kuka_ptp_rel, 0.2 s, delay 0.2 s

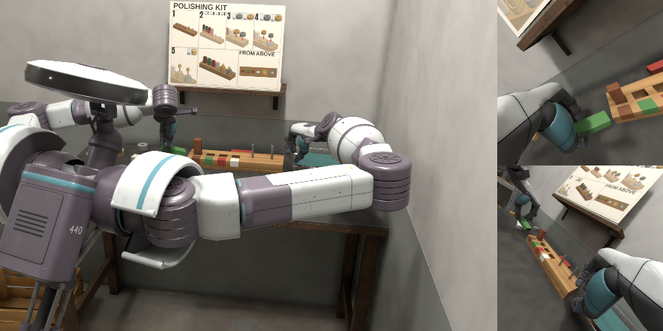R joints -47 121 79 89 127 -32 -40, 882 -249 909, 24 29 -93, 60 71 38, 25, tips 21 35 153, 30 80 155, 5 81 154. L joints 119 46 -77 113 47 -107 90, 773 210 900, 1 9 -100, -82 -56 -6, 25, tips 21 -36 153, 29 -81 154, 6 -81 154. Torso joints 275. Base. Camera -619 -655 1582, 84 33 -43, 37 -93 3

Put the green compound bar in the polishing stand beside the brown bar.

L: PTP_REL {A1 1.62, A2 -0.58, A3 -1.57, A4 -0.01, A5 0.95, A6 1.30, A7 -5.27}
L: GRIP(9.9)
